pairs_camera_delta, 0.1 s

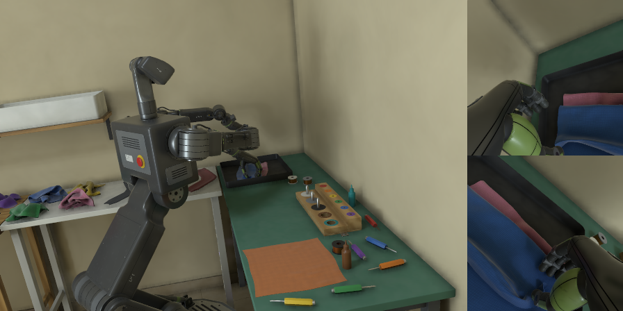R 87 96 1887, 13 95 29, 99 -16 5, 28, tips 15 25 124, 21 68 125, 4 69 126, -12 69 122, -28 71 109. L 57 -50 2016, 16 96 23, -86 25 -45, 62, tips 15 -8 124, 21 -85 125, 4 -85 125, -13 -86 122, -27 -88 109. Base. Camera 663, -12 -95 -29

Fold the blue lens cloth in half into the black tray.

R: position x=+0 y=+1 z=+0 grip=+8 thumb thumb_x=+1 thumb_y=-6 thumb_z=+0 index index_x=+0 index_y=+6 index_z=+0 middle middle_x=+0 middle_y=+5 middle_z=+0 ring ring_x=+0 ring_y=+5 ring_z=+0 little little_x=+0 little_y=+6 little_z=+0 | L: position x=+0 y=+0 z=+0 grip=+1 thumb thumb_x=+0 thumb_y=+0 thumb_z=+1 index index_x=+0 index_y=+0 index_z=+0 middle middle_x=+0 middle_y=+0 middle_z=-1 ring ring_x=+0 ring_y=+0 ring_z=+0 little little_x=+0 little_y=+0 little_z=+0 | base forward=+0 left=+0 turn_left=+0.0
